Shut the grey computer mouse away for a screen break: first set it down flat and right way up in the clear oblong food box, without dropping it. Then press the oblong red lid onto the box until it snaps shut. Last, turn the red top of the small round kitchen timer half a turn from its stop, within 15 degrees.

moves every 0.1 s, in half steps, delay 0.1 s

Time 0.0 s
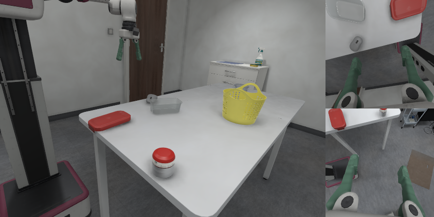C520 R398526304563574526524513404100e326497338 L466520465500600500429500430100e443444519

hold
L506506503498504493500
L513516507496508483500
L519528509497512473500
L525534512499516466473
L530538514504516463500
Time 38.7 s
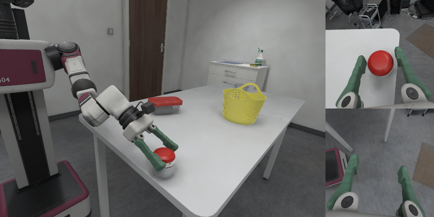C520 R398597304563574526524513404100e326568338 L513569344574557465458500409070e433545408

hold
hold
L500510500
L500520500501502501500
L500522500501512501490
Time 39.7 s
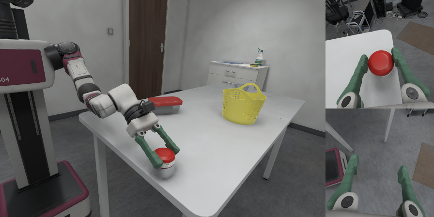C520 R397597304563574525524513404100e326568338 L512569343559557442430500428059e438551416

R504502498 L499524499501552501500
L499524499503552500500
L500524500504544501500
L501522501504534501500
L503516503504518501500
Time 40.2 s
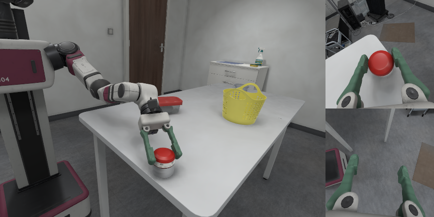C520 R397597304563573525524513404100e326568338 L511569342528556422406500466059e448544422

L503510503504506501515
L503508503
hold
R500500500
hold
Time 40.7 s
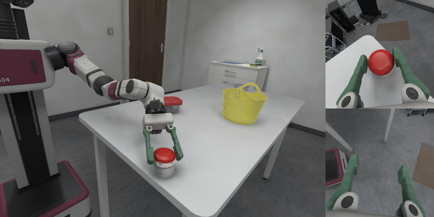C520 R398597303563574526524513404100e326568338 L511570342523557422404500471070e448543422

hold
hold
R500500500 L500500500
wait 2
L500500500500498500500
L501498501500482500500
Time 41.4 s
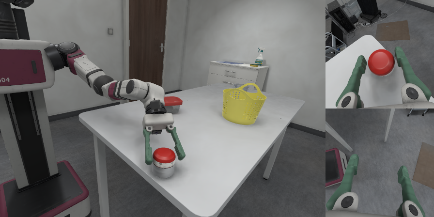C520 R398597303563574526524513404100e326568338 L511570342524557422404500471074e448543422

L504496501500464500500
L506496503500448500500
L507496504500436500500
L506498505500430500500
L504498504500430497477
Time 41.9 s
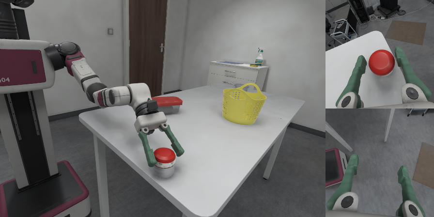C520 R398597303563574525524513404100e326568338 L513569343557558443430499429074e438551416

L503498503500440497500
L500498503500454497500
L500498503500474500500
L501500501500492500500
hold
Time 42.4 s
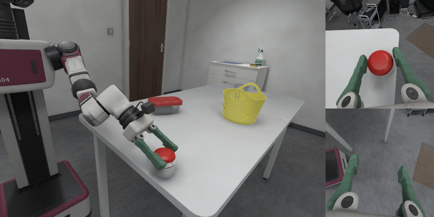C520 R398597303563574526524513404100e326568338 L513569344574557466458500409059e433544408

hold
L499500501
hold
hold
L500512500
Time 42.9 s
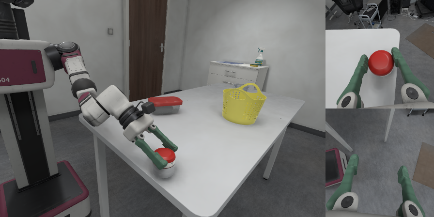C520 R398597303563574526524513404100e326568338 L513569344574557465458500409059e433544408

L500522500500502500500
L499524499501514501500
L499524499503526503500
L499524499503540503500
L499524499503548503500
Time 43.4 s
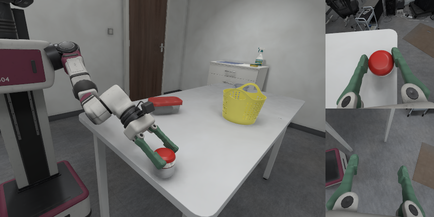C520 R397597304563574525524513404100e326568338 L513569344569556455445500416059e435549413

L499524499503552503500
L499524499503554503500
L497526500503554503500
L497526500503552503500
L497526500504544501500
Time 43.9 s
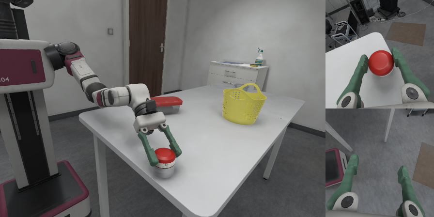C520 R397597304563573525524513404100e326568338 L512569342539556427412500453059e445548421

L499524501504534501500
L500518503503520503500
L503510503503506503515
hold
L501508501
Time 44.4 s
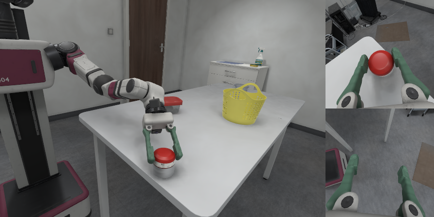C520 R397597303563574525524513404100e326568338 L511569342523556421404500472059e448543422

R500500500 L501508501
hold
hold
R500500500
L500500500
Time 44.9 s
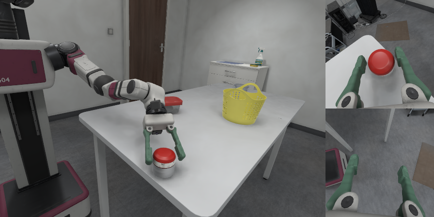C520 R398597304563574526524513404100e326568338 L511570342523557421404500472074e448543422

hold
hold
L500500500500498500500
L501496501501482499500
L503494503501464501500
L506496503500446500500
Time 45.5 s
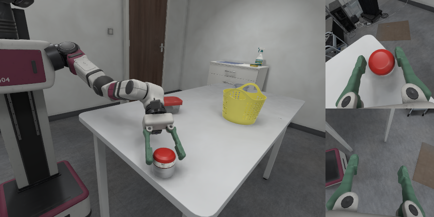C520 R398597303563574526524513404100e326568338 L512569343533558425409500460074e445547421

L507498504500434500500
L506500505500430500500
L504498504499430499477
L503498503500440497500
L500498503500454497500
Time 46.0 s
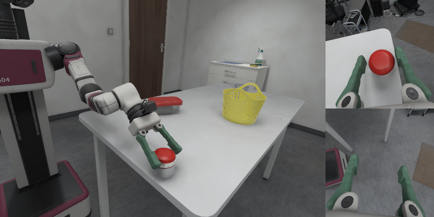C520 R398597303563574525524513404100e326568338 L513569344567558454444499417074e434548411

L500498503500474497500
hold
hold
hold
hold
